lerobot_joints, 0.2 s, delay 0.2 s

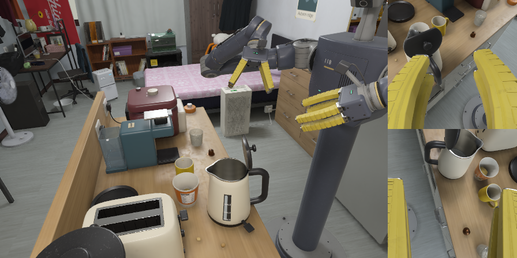R joints 78 34 -44 139 -141 118 -3, 465 -68 385, 46 51 -72, 82 -55 13, 110. L joints 57 58 -25 137 -110 83 0, 463 180 392, 42 -74 -53, -80 -58 17, 56. Camera 975 605 723, -33 -79 -52, -91 41 -5
{"right_j1.pos": 78.2, "right_j2.pos": 33.9, "right_j3.pos": -43.8, "right_j4.pos": 138.8, "right_j5.pos": -141.3, "right_j6.pos": 118.1, "right_j7.pos": -3.4, "right_grip.pos": 100, "left_j1.pos": 57.2, "left_j2.pos": 58.1, "left_j3.pos": -24.9, "left_j4.pos": 137.2, "left_j5.pos": -110.4, "left_j6.pos": 83.0, "left_j7.pos": 0.0, "left_grip.pos": 51}

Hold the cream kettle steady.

{"right_j1.pos": 83.9, "right_j2.pos": 24.4, "right_j3.pos": -57.0, "right_j4.pos": 134.4, "right_j5.pos": -152.7, "right_j6.pos": 121.8, "right_j7.pos": 12.3, "right_grip.pos": 100, "left_j1.pos": 37.7, "left_j2.pos": 60.0, "left_j3.pos": -24.6, "left_j4.pos": 135.3, "left_j5.pos": -106.9, "left_j6.pos": 68.7, "left_j7.pos": -19.1, "left_grip.pos": 50}
